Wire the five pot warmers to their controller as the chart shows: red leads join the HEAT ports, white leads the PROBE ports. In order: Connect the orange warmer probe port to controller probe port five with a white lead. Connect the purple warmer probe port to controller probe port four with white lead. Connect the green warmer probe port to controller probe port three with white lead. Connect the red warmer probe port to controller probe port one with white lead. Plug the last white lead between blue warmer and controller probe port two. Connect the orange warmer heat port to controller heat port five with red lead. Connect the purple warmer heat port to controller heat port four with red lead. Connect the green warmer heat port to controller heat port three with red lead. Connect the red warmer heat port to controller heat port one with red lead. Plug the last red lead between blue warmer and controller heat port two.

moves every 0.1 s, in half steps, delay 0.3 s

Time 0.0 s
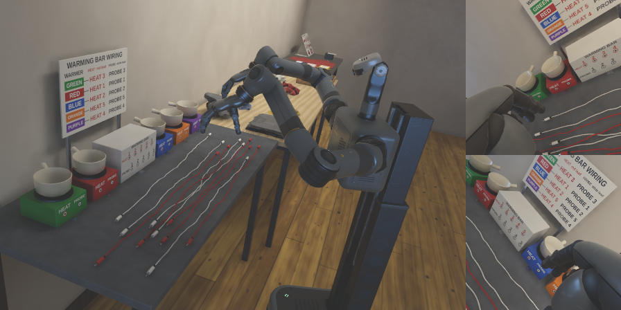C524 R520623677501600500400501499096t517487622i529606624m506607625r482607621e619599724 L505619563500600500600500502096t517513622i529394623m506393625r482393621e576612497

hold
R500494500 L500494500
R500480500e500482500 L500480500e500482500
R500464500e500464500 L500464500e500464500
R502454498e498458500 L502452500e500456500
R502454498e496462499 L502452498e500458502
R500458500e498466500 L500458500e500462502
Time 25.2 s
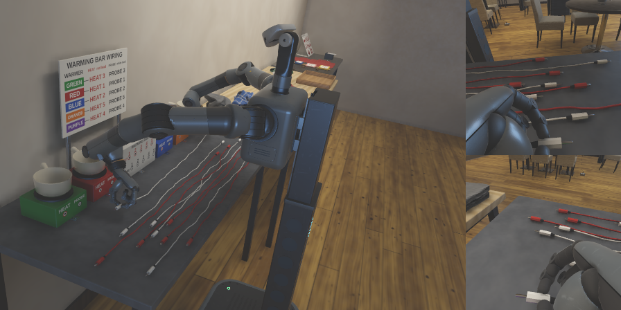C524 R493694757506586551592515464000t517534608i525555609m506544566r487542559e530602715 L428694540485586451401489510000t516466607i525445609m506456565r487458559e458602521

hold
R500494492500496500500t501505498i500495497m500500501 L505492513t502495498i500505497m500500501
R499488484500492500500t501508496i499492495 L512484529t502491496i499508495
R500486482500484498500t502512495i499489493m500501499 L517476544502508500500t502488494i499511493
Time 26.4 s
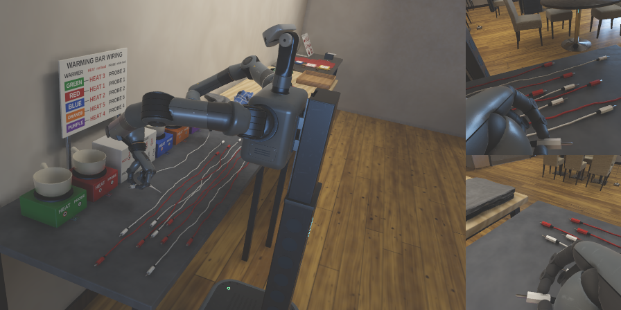C524 R491690749493587549599512492000t516534608i525555609m506545564r486543557e535593717 L437683565471588463408485537000t515465607i525446609m506456564r486458557e456594529

R498498479500474498500t504514493i499486491 L535504581510534502500r500499499
R498500479498474498500t503512494i499488492 L535508581510536502500t505486493i499514491
R498502479498474498500 L534508583510534502500t505488494i499512492e497500563
R496504479498474498500 L534508583508534502500t505489495i499511493
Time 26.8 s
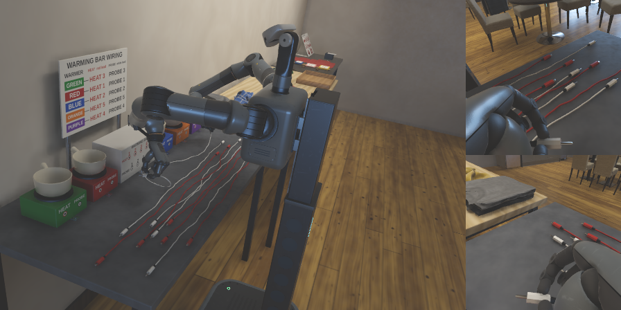C524 R491690745483587546598512513000t516534608i525555610m506545563r486543557e538590717 L444682583462590478421481558000t515465607i525446609m506455563r486458557e454594540

R498504479498474498500 L535508581508536502500t505487493i499513491
R498504479498472498500 L533508580510536500500t505489495i499511493
R498504479500472498500 L533508580510534500500t505488494i499512492
R496504481500474500500t504513493i499487491 L533508578510534502500t505489495i499511493
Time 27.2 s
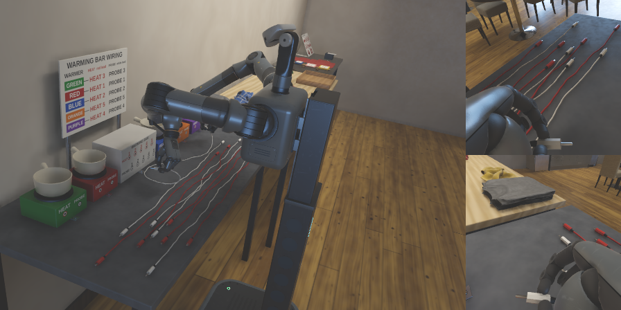C524 R490691740476588541594510533000t516534608i525555610m506545563r486543557e540588717 L451684602457590495440476576000t515465607i525446609m506455563r486457556e454595554

R494504480498474500500t503512494i499488492 L533510580510536502500
R495506483498472498500 L533510580510534502500
R493508482498472498500 L530510582510534502500t505488494i499512492
R491508484500474498500 L518514581512536502500t505485492i499514490r500500501
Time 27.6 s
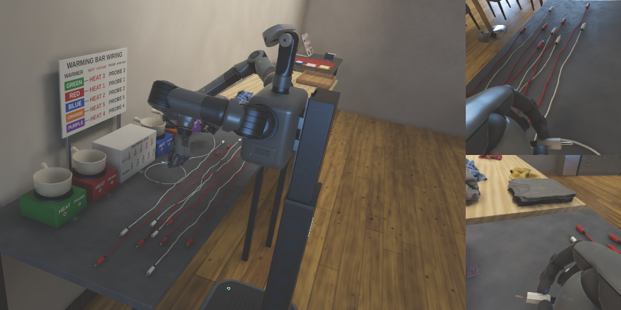C524 R489692735469588535585510552000t516534608i525555610m506545563r486543557e542587718 L458686621458590513462470587000t515465607i525446609m506455563r486457556e457596568

R491508486500474498500e496492497 L502520580510534502500t506483491i499516488
R488508487498474498500 L482526568508530502500t506481489i499518486
R484510491498474498500 L464530554508524502500t506479487i498520484
R482512496498476500500e504510503 L456528536506514501500t507477485i498522482
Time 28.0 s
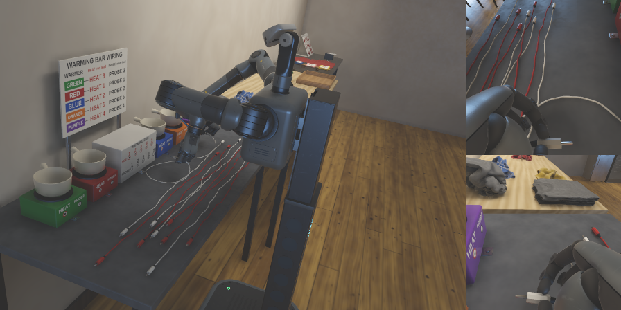C524 R487694731464589527573509568000t516534608i525555610m506545563r486543557e542586718 L464689639462588530486463592000t515465607i525446609m506455563r486457556e461599579

R482512500500480500500e507514506 L459524522
R483510503500488500500e503516505 L467518514t508477486
R487508505e496510501 L474512507t508481489i499518486r500500499
R493504505 L485506501t508485492i499515489
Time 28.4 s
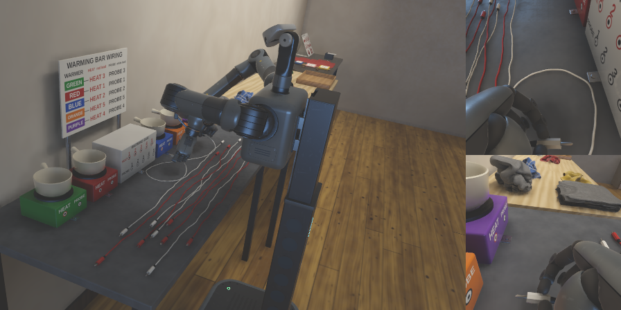C524 R483696730460590518557509582000t516534608i525555610m506545563r486543557e542587718 L455695651466586538500460591000t514464607i525446609m506455563r486457557e463604583

L496502499t507489495i499512492m500500499
R500500498 Lt507490496i499511493
hold
Lt506489494m500500501
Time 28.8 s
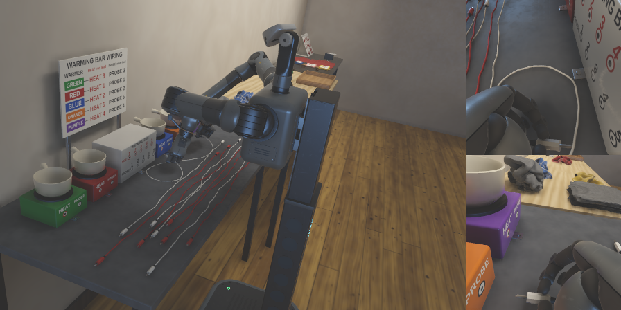C524 R481698731460590517556509583000t516534608i525555610m506545563r486543557e542589718 L452697652466586538500459591000t514464607i525446609m506455563r486457556e464606584

hold
hold
hold
hold
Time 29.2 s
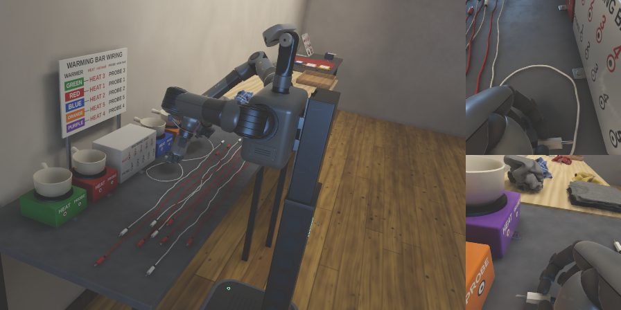C524 R481698730460590517556509583000t516534608i525555610m506545563r486543557e542589718 L452697652466586538500459591000t516466608i525446609m506455563r486457556e464606584

hold
R487500505498502498500 L489498504496494489500
R475502513499504496500 L478496508492488480500
R468502518499506494500 L471498510491484476500
R466502516499506494500 L473500511490486478500
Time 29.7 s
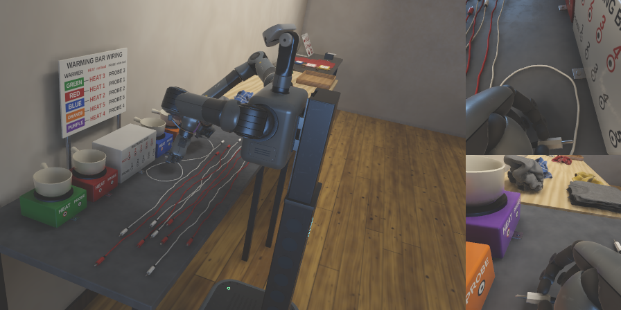C524 R479698731461591517557509582000t516534608i525555610m506545563r486543557e541589718 L450697652470588535495461592000t516466608i525446609m506455563r486457556e464606584

R473502511 L478498510495492487500t504487494i499512492r500500501
R482500509 L482498507t505484492i499514490
R491498504t504512494 Lt505485492i499513490
L498498500t504488494i499511492
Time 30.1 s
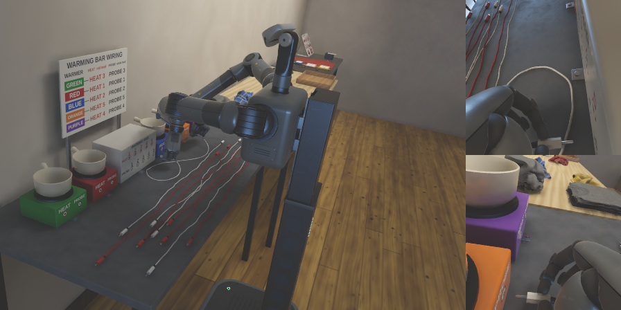C524 R473699734465592518559507580000t516534608i525555610m506545563r486543557e535591716 L446697654479594528483468593000t516466608i525446609m506455563r486457556e467612588

hold
L498500500
hold
R500498502500498500500 L500500500502506502500
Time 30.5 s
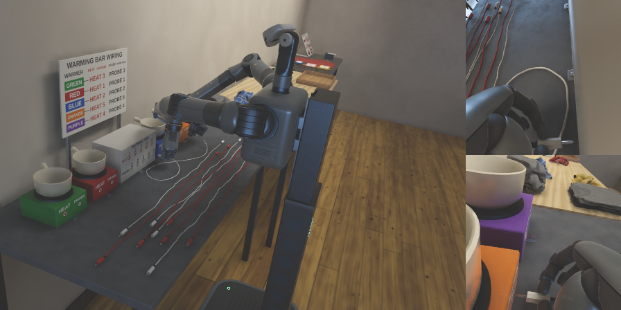C524 R472698735465592518559507580000t516534608i525555610m506545563r486543557e534592716 L444697654479594528483468593000t516466608i525446609m506455563r486457557e467612588

R500498502498494500500 L502500498505512507500
R496500501 L502500498506514509500
R493500503 L500500498505514507500
R491500502 L500500498
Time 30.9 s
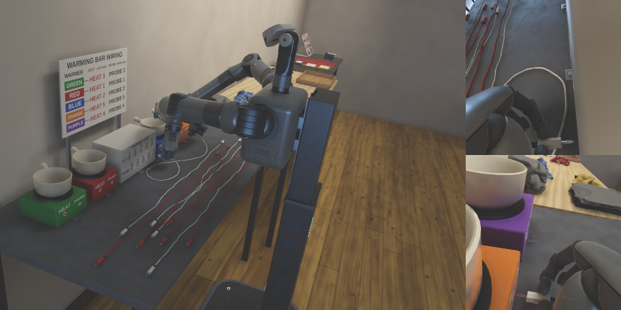C524 R472698735465592517558508581000t516534608i525555610m506545563r486543557e535591716 L444697655478593531488466593000t516466608i525446609m506455563r486457557e466611587

R489500502
R485498503
R483498503t504514492i499486490
R485498501t505517491i499484488
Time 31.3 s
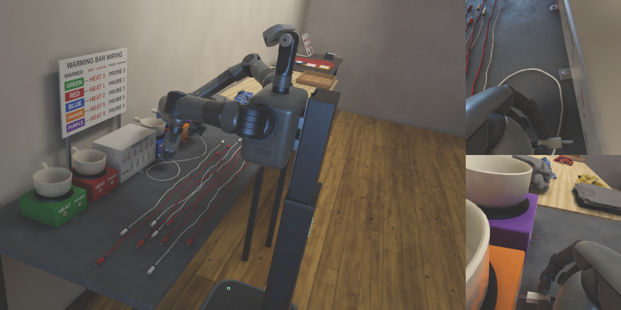C524 R470699736465592516557508582000t516534608i525555610m506545563r486543557e534592716 L445697654477591534495464593000t516466608i525446609m506455563r486457557e465609585

R490500500t506519490i499482487
Rt506521488i499480484
Rt506523486i498478482
R490498500t507524485
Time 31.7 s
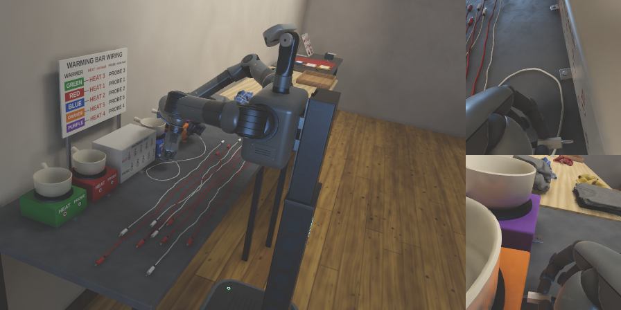C524 R469699736465592516558508581000t516535608i525555610m506545563r486543557e533592716 L445697655477591534495464593000t516466608i525446609m506455563r486457557e465609585

Ri498477481
hold
R492498498 L496500499
R494498499 L498500500
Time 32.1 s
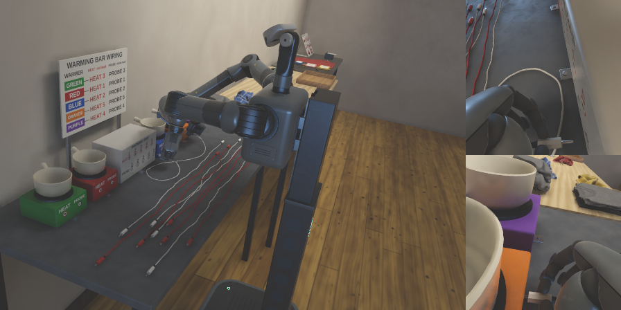C524 R469699736465592516558508581000t515536607i525555610m506545563r486543557e533593716 L445697655477591534495464593000t516466608i525446609m506455563r486457557e465609585

hold
hold
hold
R488498498 L491500502500502500500
R482498498 L485500503
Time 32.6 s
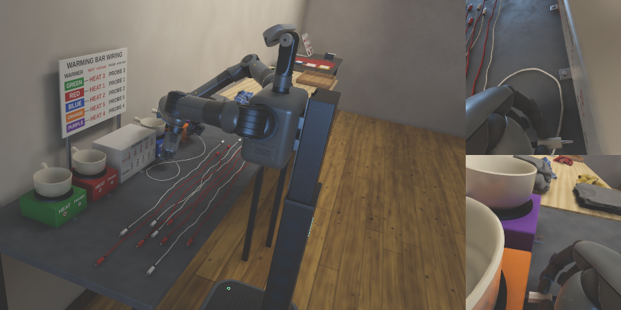C524 R469699736465592516558508581000t514536607i525555610m506545563r486543557e533593716 L445697655477591534494464593000t516466608i525446609m506455563r486457557e465609585

R478496500 L485500503
R475496501 L485502503
R475496501 L487502503
R478496500t508521487i498478482 L487502502
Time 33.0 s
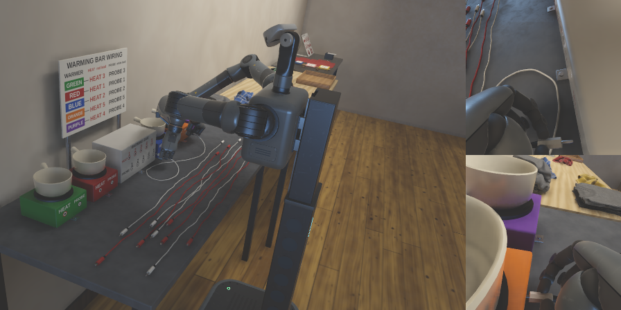C524 R468699736465592516558507581000t514537607i525555610m506545563r486543557e532593715 L443696655477591534495464593000t516466608i525446609m506455563r486457557e466610586

R478496498 L487502502
L485502503
L480502506502500500500t505486493i499513491
L476502509t506484492i499516489
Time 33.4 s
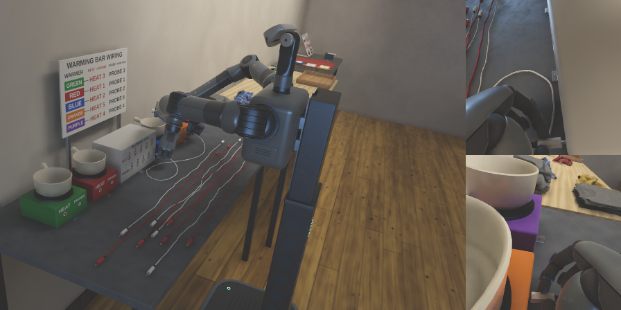C524 R468699737465592517558507581000t512538606i525556610m506545563r486543557e532593715 L441696656478591534496464593000t516465608i525446609m506455563r486457557e466610587

Lt507482491i499518487
Lt508481489i499520484
L479500504t506479487i498521483
R480498500 Lt507478486i498522482
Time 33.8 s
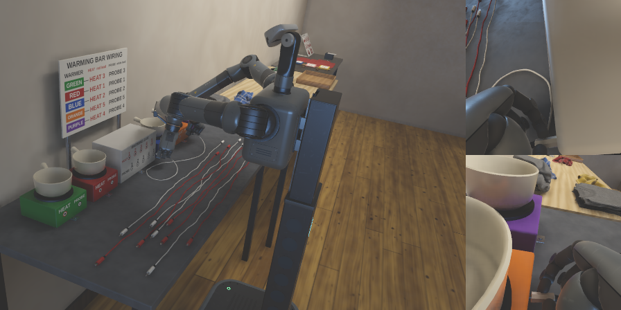C524 R468699736465592517558507581000t512538606i525556610m506545563r486543557e531593715 L441696657478591535496464593000t514464607i525445609m506455563r486457557e467611588

Lt507478487
hold
hold
hold
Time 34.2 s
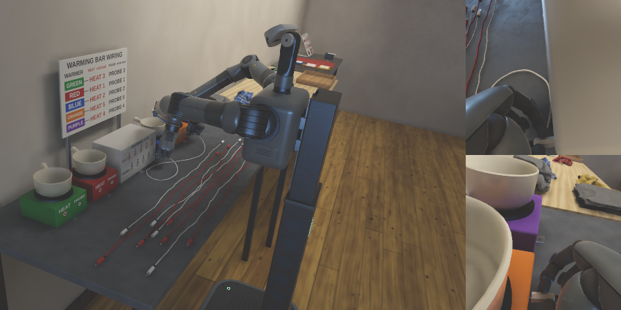C524 R468699737465592517558507581000t512538606i525556610m506545563r486543557e531593715 L440696656478591535495463593000t513463606i525445609m506455563r486457557e467611588

hold
hold
R480496498 Lt513485491i499517486m500500499r500500499
R482496496 L500502498t512488494i499513490m500500498r500499498
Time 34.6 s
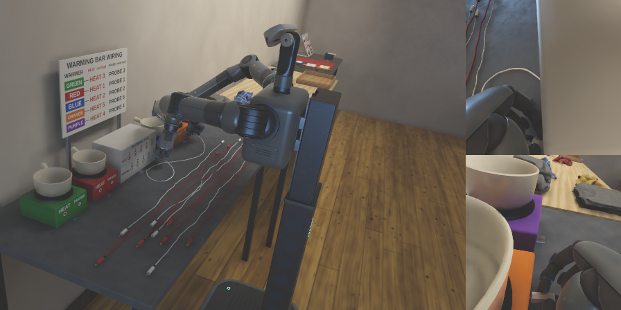C524 R467699737465592517558507581000t512538606i525555610m506545563r486543557e532593715 L438696657477591535496463593000t508460605i524448608m506455563r486457557e467611588

R485496495 L507504495500500502500t512493497i499510493
L516504491502500502500i499509493
R483496494 L527504487501498504500m500500501r500501500
R478496496 L532504484503498505500
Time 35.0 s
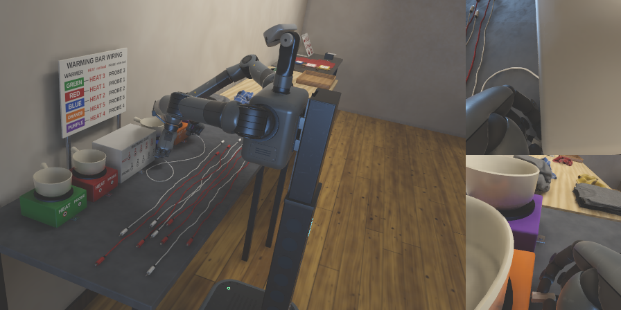C524 R467699737465592517558507581000t512538606i525556610m506545563r486543557e532593715 L439696657477591535496463593000t510462606i524447609m506455562r486456555e467611588

R476496495 L534506484503498505500
R476496497 L529506486501498504500r500500501
L522504490501498504500
L514504493
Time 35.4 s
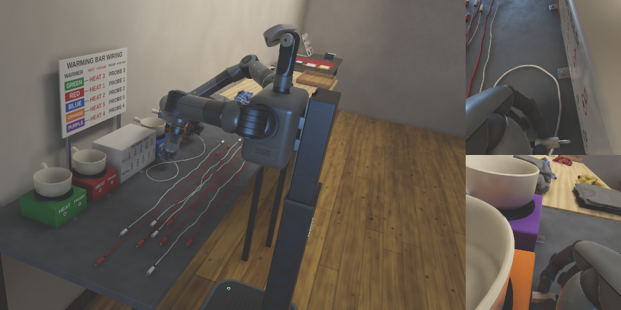C524 R467699737465592517558507581000t512538606i525556610m506545563r486543557e531593715 L447697654473589536496461592000t515464607i525445609m506455563r486457555e464608585

hold
hold
R474496497
R476496497
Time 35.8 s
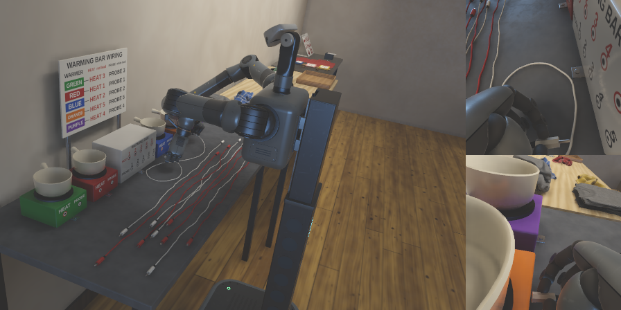C524 R467699737465592517558507581000t512538606i525556610m506545563r486543557e531593715 L451697653470588537497460592000t515464607i525446609m506455563r486457556e464607584

hold
L494504499
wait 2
R481496494 L481500504497502493500
R483496492 L470498508496504489500
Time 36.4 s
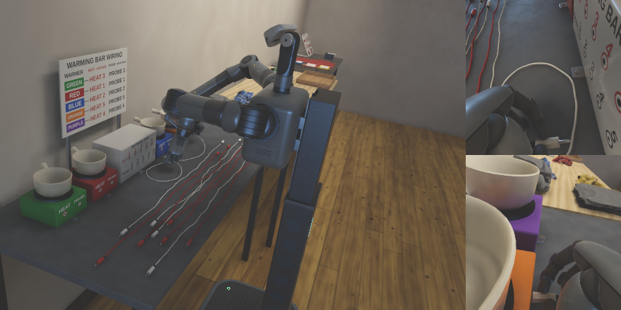C524 R467699737465592517558507581000t511538606i525556610m506545563r486543557e531594715 L450697653470588537496461592000t515464607i525446609m506455563r486457556e464607584

R479498492 L467498510497506487500
R475496493 L468498508496504489500
R473496494 L473500505497502493500
R472496496 L479502504
